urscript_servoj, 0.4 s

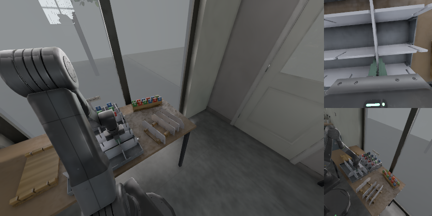R joints 21 35 108 0 36 -6, 396 -196 68, 0 -1 -100, -25 -97 0, 4. Torso joints 448. Base. Head -49 38. Camera -112 -65 702, 52 -59 -62, -75 -66 0
servoj([0.3583, 0.6083, 1.8908, -0.0075, 0.6354, -0.0966])
rq_move(246)
set_torso([0.448])
set_base([0.000, 0.000, 0.0000])
set_head([-0.8490, 0.6699])

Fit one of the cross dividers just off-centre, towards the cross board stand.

servoj([0.3625, 0.6107, 1.8907, 0.0060, 0.6301, -0.1115])
rq_move(197)
